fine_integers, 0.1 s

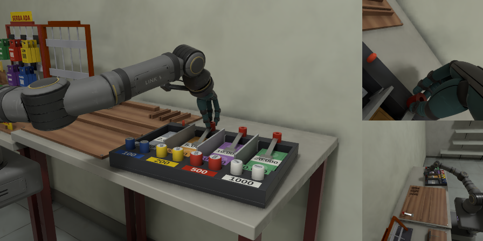R 530 -353 54, 7 -6 -100, 99 12 6, 12, tips 12 31 105, 19 55 106, 3 58 107. Base. Camera -204 -824 324, 76 59 -29, 61 -79 -1
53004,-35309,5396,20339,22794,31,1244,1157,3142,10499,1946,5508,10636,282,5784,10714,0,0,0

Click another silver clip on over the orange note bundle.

53038,-35415,3697,20369,22862,-6,0,1177,3703,10357,1888,5151,10557,343,5103,10493,2,8,0
